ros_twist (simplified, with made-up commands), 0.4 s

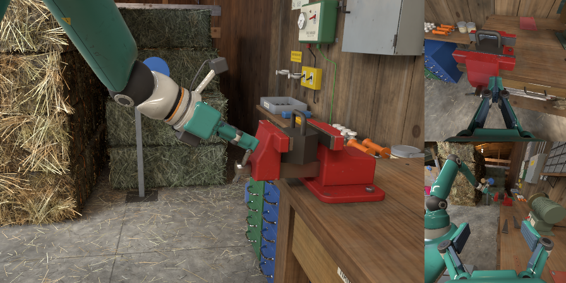R 444 -106 1147, -4 100 -7, 99 5 13, 96. L 389 661 988, 86 16 -48, 17 -98 -3, 0. Camera 240 64 1167, 13 95 -28, 99 -13 1

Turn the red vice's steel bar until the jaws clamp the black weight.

right_twist: {linear: {x: 0.000, y: 0.000, z: 0.000}, angular: {x: 0.00, y: 0.00, z: 0.00}}
right_gripper: {position: 0.096}
left_twist: {linear: {x: 0.001, y: 0.032, z: 0.027}, angular: {x: 0.08, y: -0.05, z: 0.08}}
left_gripper: {position: 0.005}
